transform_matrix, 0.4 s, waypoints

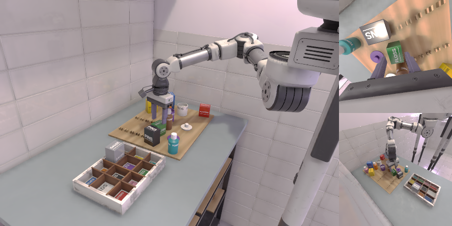R 697 -7 89, 0 0 -100, 100 -10 0, 50. Base. Camera 140 711 562, 52 -74 -44, -80 -60 6
matrix: 0.097 0.995 0.004 0.697 0.995 -0.097 0.000 -0.007 0.000 0.004 -1.000 0.089; gripper: 0.050
base: 0.000 0.000 0.000

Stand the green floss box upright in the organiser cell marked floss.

matrix: 0.097 0.995 0.006 0.698 0.995 -0.097 -0.002 -0.007 -0.001 0.006 -1.000 0.059
